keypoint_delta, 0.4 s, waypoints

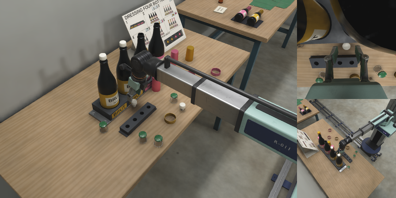R -69 835 875, -19 97 15, 62 0 79, 50. Camera 911, 0 70 71, 100 0 0

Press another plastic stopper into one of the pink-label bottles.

R501537499
